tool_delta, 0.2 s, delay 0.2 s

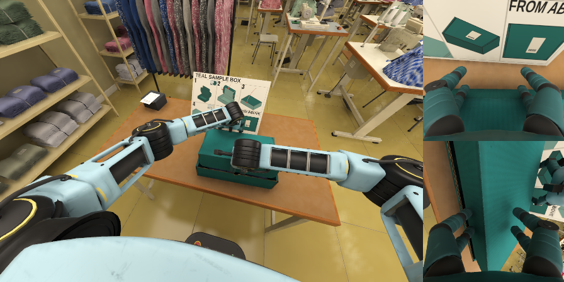R 110 489 298, 10 87 48, 17 -49 86, 66, tips 18 -43 131, 19 40 131, -19 40 131, -19 -43 131. L 104 551 529, 9 86 50, 98 1 -19, 89, tips 18 53 131, 19 -53 131, -19 -53 131, -19 53 131. Base. Head 14 52. Camera 645, 0 79 62, 100 0 0

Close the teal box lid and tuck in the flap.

R500484522499500500474t500508500i500489500m500489500r500512500 L499500501500500500500t500500500i500500500m500501500r500500500 B500500500
